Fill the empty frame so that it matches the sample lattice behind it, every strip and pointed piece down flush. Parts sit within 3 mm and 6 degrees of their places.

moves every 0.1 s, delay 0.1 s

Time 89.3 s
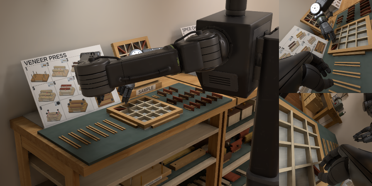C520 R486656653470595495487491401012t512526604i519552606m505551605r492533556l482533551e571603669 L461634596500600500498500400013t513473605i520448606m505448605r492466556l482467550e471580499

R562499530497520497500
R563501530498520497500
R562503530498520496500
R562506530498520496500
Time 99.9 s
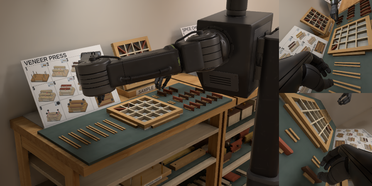C520 R526661705474596513426489433012t513527605i520552605m505551605r492533556l482533551e610598676 L462634596500600500498500400013t513473605i520448606m505448605r492466556l482467550e471580500

hold
hold
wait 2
R501499499500499500500
R500503498
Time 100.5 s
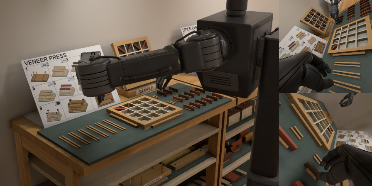C520 R527662706474596513428489431012t513527605i520552605m505551605r492533556l482533551e610598676 L462634596500600500498500400013t513473605i520448606m505448605r492466556l482467550e471580500

R500510498
R500514498
R500514498
R500511498
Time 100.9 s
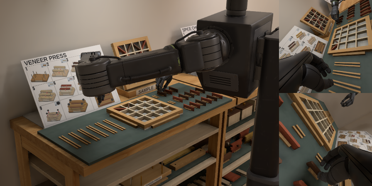C520 R527664706473596512429489431012t513527605i520552605m505551605r492533556l482533551e609600675 L462634596500600500498500400013t513473605i520448606m505448605r492466556l482467550e471580500

hold
hold
hold
hold
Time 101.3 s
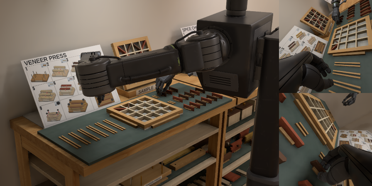C520 R527667705473596513429489431012t513527605i520552605m505551605r492533556l482533551e608601675 L462634596500600500498500400013t513473605i520448606m505448605r492466556l482467550e471580500

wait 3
R500498498
hold
hold
R501499499
hold
hold
Rt500504500i499498500m499497499
hold
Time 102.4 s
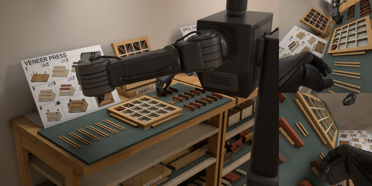C520 R527667705473596513429489431012t513527605i520552605m505551605r492533556l482533551e608601675 L462634596500600500498500400013t513473605i520448606m505448605r492466556l482467550e471580500

Rt500504500i499498500
Rt500505499i499498500m499497499
Rt500505499i499498500
Rt500507499m499497500
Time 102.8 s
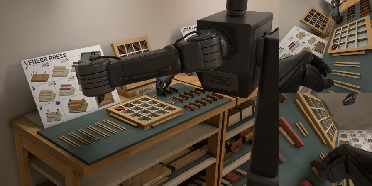C520 R527667705473596513429489431006t513531605i518550605m504548604r492533556l482533551e608601675 L462634596500600500498500400013t513473605i520448606m505448605r492466556l482467550e471580500

Rt500508498i500497500
Rt500508498
Rt500508498i500496499m500497499
Rt499509497i499496498m500496498
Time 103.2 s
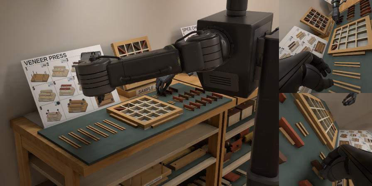C520 R527667705473596513429489431003t513532605i518548605m503547605r492533556l482533551e608601675 L462634596500600500498500400013t513473605i520448606m505448605r492466556l482467550e471580500

Ri499496498
Ri499496498m500496498
Rm501496498
Rt500510497
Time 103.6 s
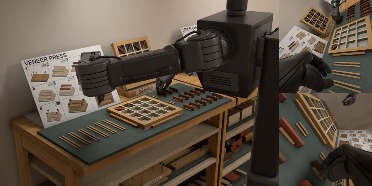C520 R527667705473596513429489431002t512532605i517546604m503546604r492533556l482533551e608601675 L462634596500600500498500400013t513473605i520448606m505448605r492466556l482467550e471580500

R500496498
R500492498
R499486497500498500500
R497481494501495500500e500490504
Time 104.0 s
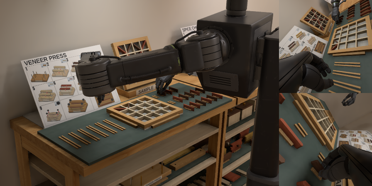C520 R527666705473596512429489431002t512532605i517547604m504546604r492533556l482533551e608601675 L462634596500600500498500400013t513473605i520448606m505448605r492466556l482467550e471580500

R493478488502491501500e497490505
R486476480502485501500
R479479470502480502500
R471483462502478502500
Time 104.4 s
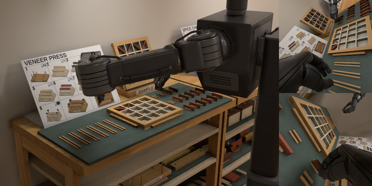C520 R524659701471595511438490422002t512532605i517547604m504546604r492533556l482533551e608598676 L462634596500600500498500400013t513473605i520448606m505448605r492466556l482467550e471580500

R466489456502477502500
R465494453502478502500
R465497452502477502500
R465500452503477502500e461509494
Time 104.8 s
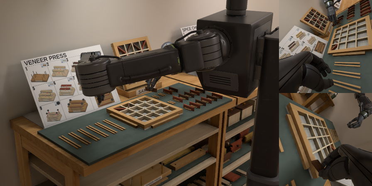C520 R512655686467594505461491408002t512532605i517547604m504546604r492533556l482533551e600600676 L461634596500600500498500400013t513473605i520448606m505448605r492466556l482467550e471580500

R466502455503477502500e459507493
R470506459503478502500e458503493
R476507467502480502500e462499493
R483506477502483501500e468497494
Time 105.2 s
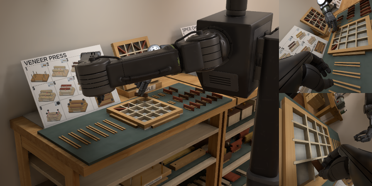C520 R500657671464593499488494401002t512532605i517547604m504546604r492533556l482533551e587602674 L461634596500600500498500400013t513473605i520448606m505448605r492466556l482467550e471580500

R490504486501488501500e478498495
hold
R500500497
hold
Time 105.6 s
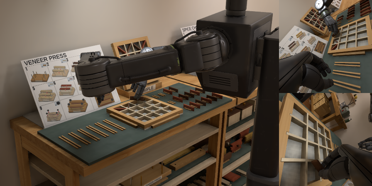C520 R497658666464593495501495400002t512532605i517547604m504546604r492533556l482533551e579602672 L461634596500600500498500400013t513473605i520448606m505448605r492466556l482467550e471580499

R501499499
hold
R501500499
R501503500500500502500
R501505501501499504500
R501506501
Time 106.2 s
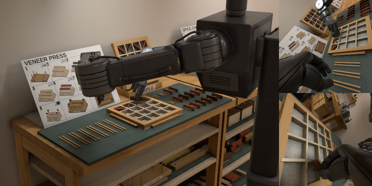C520 R497659666463593495501495400002t512532605i517547604m504546604r492533556l482533551e579602672 L461634596500600500498500400013t513473605i520448606m505448605r492466556l482467550e471580499

R502506500
R502505499500500501500
R503504499
R502503499
